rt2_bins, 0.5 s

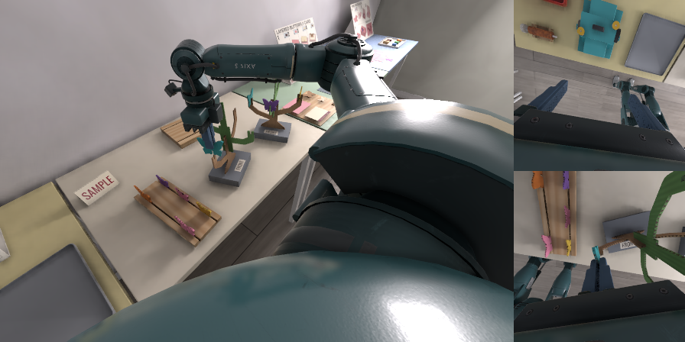R 453 -317 202, -2 -2 -100, 41 -91 1, 4. L 368 475 393, 0 0 -100, 0 -100 0, 110. Base. Head -51 47. Camera 80 -62 556, 43 -53 -73, -77 -63 0

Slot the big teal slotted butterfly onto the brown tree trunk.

0 128 129 119 128 128 128 255 128 128 128 128 128 128 0 128 128 128 128 128
